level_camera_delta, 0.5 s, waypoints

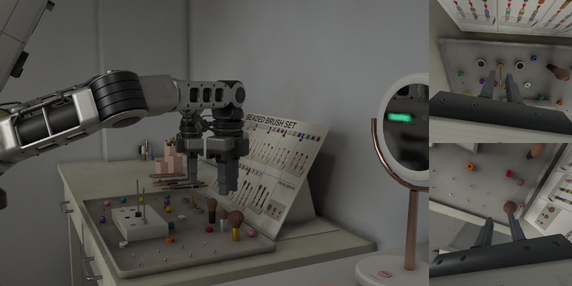R 30 260 996, 0 100 1, 52 -1 85, 31. L -65 304 1277, 0 100 0, 24 1 -97, 22. Base. Camera 1147, 0 16 99, 100 0 0

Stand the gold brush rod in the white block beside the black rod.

R500500500500500500500 L500500500499499499478 B500500499
